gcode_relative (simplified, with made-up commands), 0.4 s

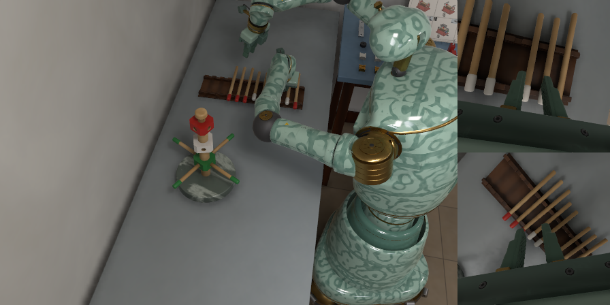R 650 -170 200, 23 -5 -97, -21 -98 0, 25. L 515 -182 72, 13 -46 -88, -96 -28 0, 25. Base. Camera 106 1034 1232, 30 -56 -77, -89 -45 -1

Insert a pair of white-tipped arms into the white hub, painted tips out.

T1 G91 G1 X0.3 Y-0.3 Z9.5 A0.2 B0.1 C-4.0 S25.0
T2 G91 G1 X4.8 Y-6.2 Z-0.4
